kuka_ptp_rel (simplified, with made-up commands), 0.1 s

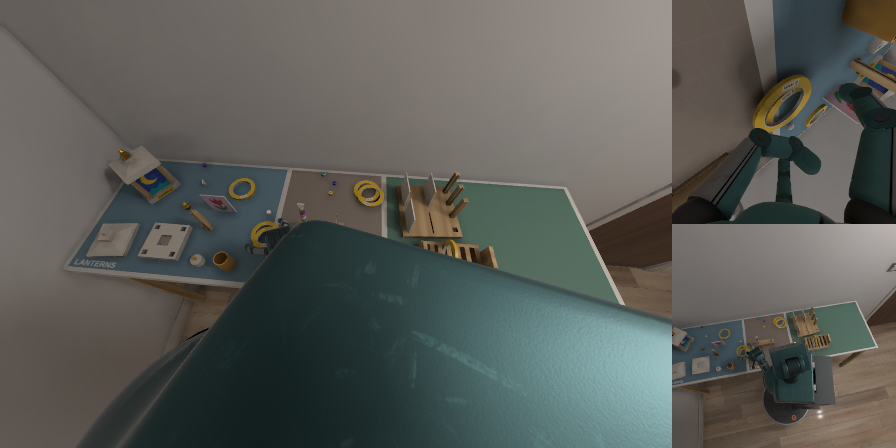R joints 55 0 117 4 -110 -26, 353 -293 39, 66 -35 -66, 59 -31 75, 105, tips 0 29 104, 66 38 152, -66 38 153. Torso joints 664. Base. Head -72 61. Camera 50 -62 740, 15 -46 -88, -95 -31 0

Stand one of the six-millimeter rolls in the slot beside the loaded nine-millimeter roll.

GRIP(104.6)
